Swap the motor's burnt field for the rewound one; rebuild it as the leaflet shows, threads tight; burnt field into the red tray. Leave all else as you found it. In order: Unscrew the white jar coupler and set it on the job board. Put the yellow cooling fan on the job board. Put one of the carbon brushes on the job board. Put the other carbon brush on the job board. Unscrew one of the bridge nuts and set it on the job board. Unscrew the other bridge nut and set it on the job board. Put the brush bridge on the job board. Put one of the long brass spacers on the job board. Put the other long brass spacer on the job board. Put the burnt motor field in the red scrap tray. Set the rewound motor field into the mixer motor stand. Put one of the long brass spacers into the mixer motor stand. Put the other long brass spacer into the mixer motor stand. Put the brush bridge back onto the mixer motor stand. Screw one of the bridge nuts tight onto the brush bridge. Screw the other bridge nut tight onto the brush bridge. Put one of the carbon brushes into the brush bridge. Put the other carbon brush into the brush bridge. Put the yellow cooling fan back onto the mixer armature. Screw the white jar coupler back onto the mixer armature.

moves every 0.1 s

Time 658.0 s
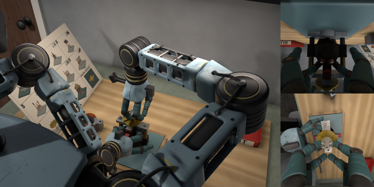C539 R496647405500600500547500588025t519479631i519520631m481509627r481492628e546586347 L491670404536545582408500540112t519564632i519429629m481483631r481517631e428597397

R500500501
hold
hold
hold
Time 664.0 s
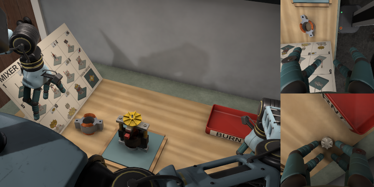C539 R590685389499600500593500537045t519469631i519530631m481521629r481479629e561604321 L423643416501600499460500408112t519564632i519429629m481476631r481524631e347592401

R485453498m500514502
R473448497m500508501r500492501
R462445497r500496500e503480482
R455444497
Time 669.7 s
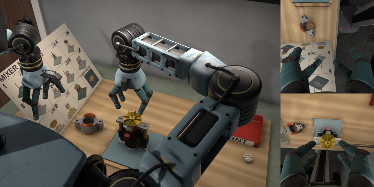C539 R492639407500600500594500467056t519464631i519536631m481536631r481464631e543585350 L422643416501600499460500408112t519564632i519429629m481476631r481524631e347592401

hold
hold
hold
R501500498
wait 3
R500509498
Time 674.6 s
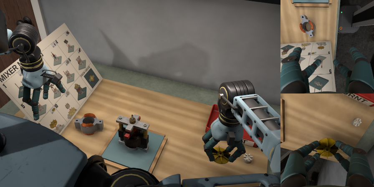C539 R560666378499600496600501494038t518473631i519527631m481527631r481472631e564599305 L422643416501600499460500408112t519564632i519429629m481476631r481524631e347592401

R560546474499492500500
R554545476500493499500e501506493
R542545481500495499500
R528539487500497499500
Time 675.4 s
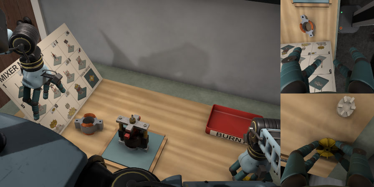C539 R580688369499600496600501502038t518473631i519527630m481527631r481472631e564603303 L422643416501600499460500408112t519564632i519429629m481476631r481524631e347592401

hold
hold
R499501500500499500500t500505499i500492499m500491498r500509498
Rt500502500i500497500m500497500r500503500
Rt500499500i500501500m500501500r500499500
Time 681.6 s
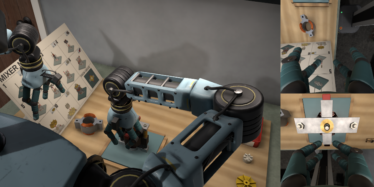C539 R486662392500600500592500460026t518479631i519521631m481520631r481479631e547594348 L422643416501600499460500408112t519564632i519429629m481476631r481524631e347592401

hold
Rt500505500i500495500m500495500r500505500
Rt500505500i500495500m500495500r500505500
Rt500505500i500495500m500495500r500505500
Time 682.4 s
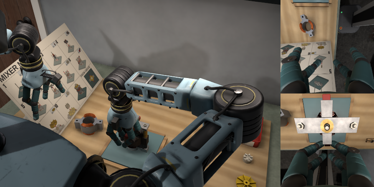C539 R486662392500600500592500460013t518486631i519515631m481509631r481491631e547594348 L422643416501600499460500408112t519564632i519429629m481476631r481524631e347592401

Rm500495500r500505500
Rt500504499i500493498m500494497r500506497
Rt500512495i500482492m500483490r500517490
Rt500518491i500472485m500474482r500526482
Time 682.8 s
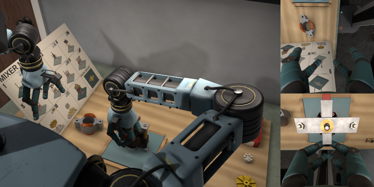C539 R486662392500600500592500460009t518488630i519513630m481505630r481495630e547594348 L422643416501600499460500408112t519564632i519429629m481476631r481524631e347592401

Rt500519490i500471483m500473481r500527481
R500499498i500472484m500474482
R499499496t500518491r500526482
R498499493
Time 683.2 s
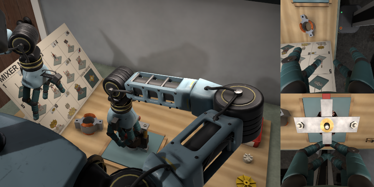C539 R486662392500600500592500460008t518488629i519512630m481505630r481495630e547594348 L422643416501600499460500408112t519564632i519429629m481476631r481524631e347592401

R495499488
R493499483
R492499480
R494500478
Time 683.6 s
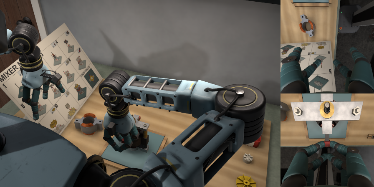C539 R483662387500600500592500460008t518488629i519512630m481505630r481495630e547594347 L422643416501600499460500408112t519564632i519429629m481476631r481524631e347592401

R506499475
R521499472
R543499470e530498454
R560500472
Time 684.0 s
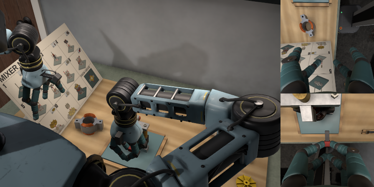C539 R489662379500600500592500460008t518488629i519512630m481505630r481495630e553594339 L422643416501600499460500408112t519564632i519429629m481476631r481524631e347592401

R571504481499500500500
R576509493498500501500
R576515506
R576519516497500500500
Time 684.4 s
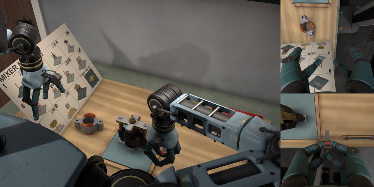C539 R517665376498600499592501460008t518488629i519512630m481505630r481495630e562596318 L422642416501600499460500408112t519564632i519429629m481476631r481524631e347591401

R575521521497500500500
R575521523497500500500
R575521523497500500500e498503505
R576521523
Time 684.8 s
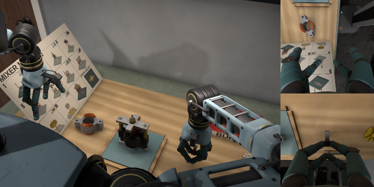C539 R541672384497600494592501460008t518488629i519512630m481505630r481495630e563599315 L422643416501600499460500408112t519564632i519429629m481476631r481524631e347591401

R576520523498500499500
R573521523498500499500
R561525519
R546529514499500499500
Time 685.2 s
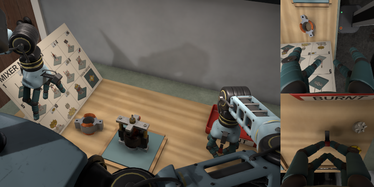C539 R564680391496600491592500460008t518489629i519512630m481505630r481495630e561601322 L422643416501600499460500408112t519564632i519429629m481476631r481524631e347592401

R528528508
R513522504
R504514501
hold
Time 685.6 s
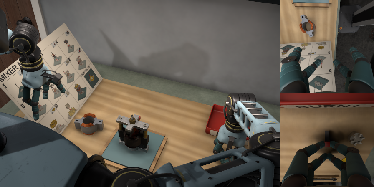C539 R569687392497600491592499460008t518488629i519512630m481505630r481495630e560605326 L422643416501600499460500408112t519564632i519429629m481476631r481524631e347592401

hold
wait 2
Rt500509496i500485493m500486492r500514492
R500499500500499500500t500501500i500501500m500499500r500499500
Rt500498500i500502500m500502500r500498500
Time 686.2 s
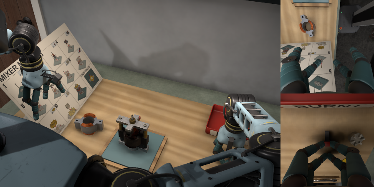C539 R570688393497600491592499460009t518488630i519513630m481505630r481494630e560605326 L422643416501600499460500408112t519564632i519429629m481476631r481524631e347592401

R499497499500500500500t500496500i500504500m500504500r500496500
R499487499t500491500i500507500m500513500r500489500
R497474500501504500500t500491501i500508501r500488501
R486463504501517499500t500496501i500504501m500510501
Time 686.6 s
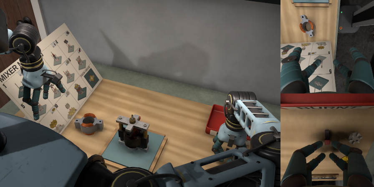C539 R570684393497600492591499459024t518480630i519520630m481515630r481485631e560604325 L422643416501600499460500408112t519564632i519429629m481476631r481524631e347592401

R473456509502533497500m500506501
R461454513503547496500r500497500e500481499
R455455516504556495500e498479505
R451456517504560496500e496481509
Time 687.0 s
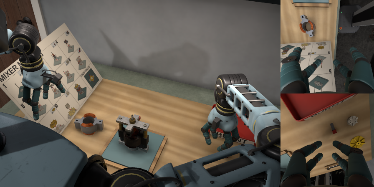C539 R561671396498600495570498428026t518479631i519521631m481520631r481480631e561597324 L422642416501600499460500408112t519564632i519429629m481476631r481524631e347591401

R450457517505562497500e495483511
R450456517505563499500e493482514
R451457517506563500500e491482518
R451461517506563501500
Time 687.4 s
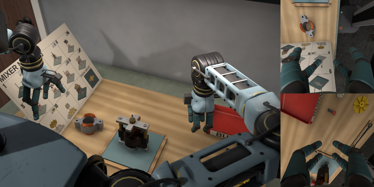C539 R542655403502600502496502400026t518479631i519521631m481521631r481479631e559591328 L422643416501600499460500408112t519564632i519429629m481476631r481524631e347592401

R450466517507562501500
R450474517507562502500
R450481517507562503500
R451489517508562505500
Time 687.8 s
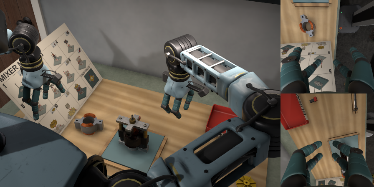C539 R526645410505600509431509428026t518479631i519521631m481521631r481479631e554586335 L422643416501600499460500408112t519564632i519429629m481476631r481524631e347592401

R451495517509562506500e480490528
R451498517509563506500
R451499517509562507500
R454499516509558508500
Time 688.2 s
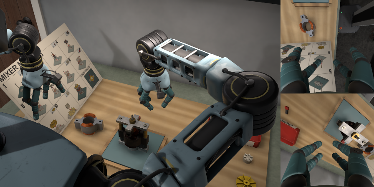C539 R509644416507599514401508493026t518479631i519521631m481521631r481479631e547583345 L422643416501600499460500408112t519564632i519429629m481476631r481524631e347591401

R459500514509551508500
R472500509507535506500
R486500504504519503500
R496499500
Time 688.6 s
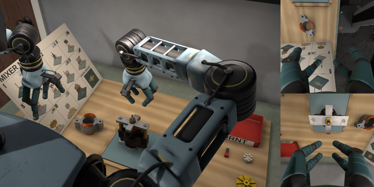C539 R498644421509598519408501539026t518479631i519521631m481521631r481479631e542582351 L422643416501600499460500408112t519564632i519429629m481476631r481524631e347591401

hold
hold
hold
R500512498
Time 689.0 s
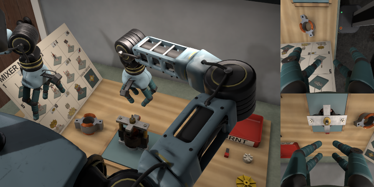C539 R498644421509598519409500540026t518479631i519521631m481521631r481479631e542582351 L422643416501600499460500408112t519564632i519429629m481476631r481524631e347591401

R500526498
R500537498
R500540498e499515505
R500533499e498512505
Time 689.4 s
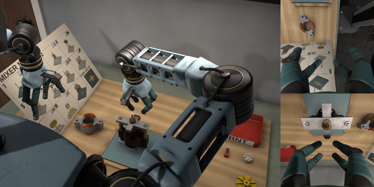C539 R498654421509598519409500540026t518479631i519521631m481521631r481479631e542586352 L422643416501600499460500408112t519564632i519429629m481476631r481524631e347591401

R500525500e498509504
R501514500
hold
hold
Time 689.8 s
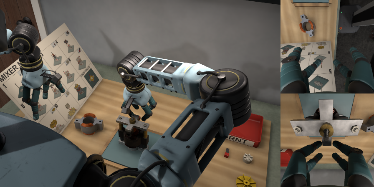C539 R498661421509598519408500540026t518479631i519521631m481521631r481479631e541588353 L422643416501600499460500408112t519564632i519429629m481476631r481524631e347591401

hold
hold
Rt500504500i500495500m500495500r500505500
hold
Rt500504500i500495500m500494500r500505500
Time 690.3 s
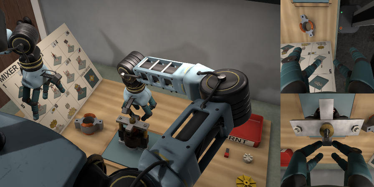C539 R499661421509598519408500540020t518482631i519518631m481518631r481482631e541588353 L422643416501600499460500408112t519564632i519429629m481476631r481524631e347591401

Rt500504500i500495500m500494500r500505500
Rt500504500i500495500m500495500r500505500
Rt500504500i500495500m500494500r500505500
Rt500499500i500499500m500494500r500505500
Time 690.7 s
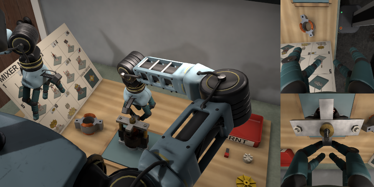C539 R499661421509598519408500540012t518486631i519514632m481512631r481488631e541588353 L422643416501600499460500408112t519564632i519429629m481476631r481524631e347591401

Rm500494500r500505500
Rm500494500r500505500
Rr500505500
Rt500503499i500493498m500495498r500505498
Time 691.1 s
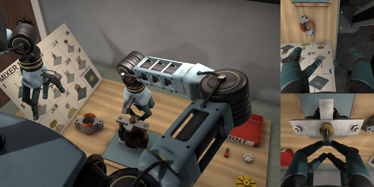C539 R499661421509598519408500540013t518484631i519514631m481506632r481492631e541588353 L422643416501600499460500408112t519564632i519429629m481476631r481524631e347591401

Rt500511495i500481491m500483490r500516491
Rt500518492i500472484m500473482r500526483
Rt500519491i500470482m500471480r500528481
R501500499
